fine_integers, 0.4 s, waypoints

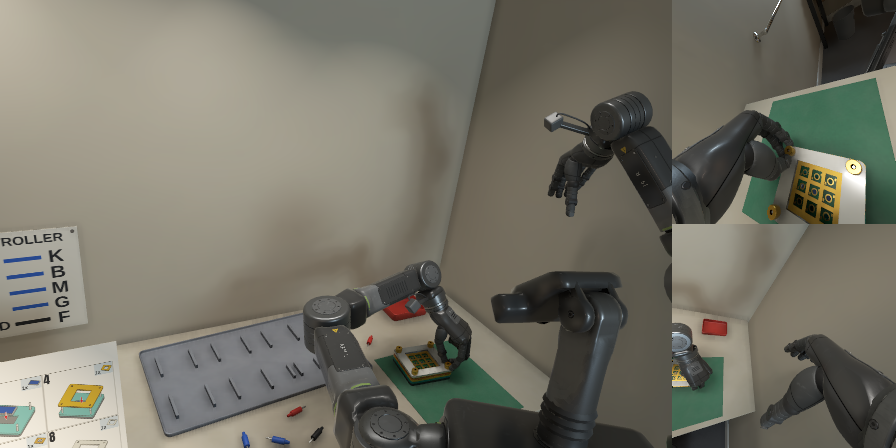R 545 -86 1294, 0 0 -100, 100 -1 0, 96, tips 15 -12 123, 21 106 124, 4 106 125, -13 107 122, -28 104 102. L 547 63 848, -1 -2 -100, 37 93 -2, 2, tips 11 -40 123, 25 -62 126, 6 -52 122, -10 -43 56, -22 -42 51. Base. Camera -459 280 1599, 92 9 -39, 14 -99 10
54526,-8601,129351,22267,22129,30,9600,1495,-1204,12306,2111,10564,12424,395,10632,12533,-1254,10668,12163,-2815,10436,10223,54695,6324,84838,-5869,-30799,280,241,1149,-3955,12280,2454,-6155,12625,601,-5237,12247,-1008,-4335,5591,-2193,-4177,5115,0,0,0

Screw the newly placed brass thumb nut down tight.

54484,-8676,129350,22269,22135,17,9600,1492,-1201,12307,2112,10562,12425,393,10631,12533,-1256,10666,12164,-2816,10434,10224,54653,6248,84848,-9566,-29903,224,0,1541,-5148,11940,2067,-4276,11913,537,-5008,12129,-1037,-4276,5601,-2154,-4182,5130,3,2,1
